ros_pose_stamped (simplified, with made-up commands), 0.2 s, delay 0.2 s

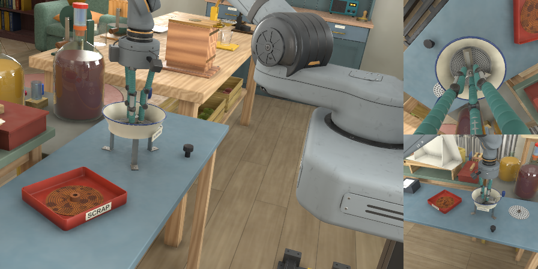R 590 -280 115, 0 0 -100, -7 100 0, 20. Camera 168 738 550, 21 -90 -39, -95 -28 12
pose: {position: {x: 0.5904, y: -0.2797, z: 0.1149}, orientation: {x: -0.034, y: 0.999, z: -0.001, w: 0.001}}
gripper: {position: 0.0202}

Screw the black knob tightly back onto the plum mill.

pose: {position: {x: 0.5904, y: -0.2797, z: 0.1130}, orientation: {x: -0.033, y: 0.999, z: -0.002, w: 0.001}}
gripper: {position: 0.0341}
